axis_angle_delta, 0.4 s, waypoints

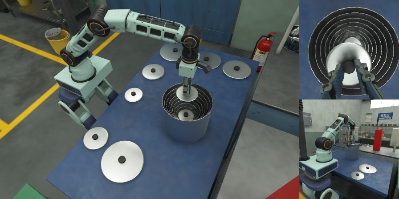R 641 89 271, 0 1 -100, 14 -99 -1, 26. Base. Camera 866 -506 971, -39 51 -77, 85 51 -9

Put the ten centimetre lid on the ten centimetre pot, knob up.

position: 0.9 -1.4 -1.4; rotation: -0.29 -0.31 -0.90 1.7; gripper: 1.7
base: 0.0 0.0 0.0
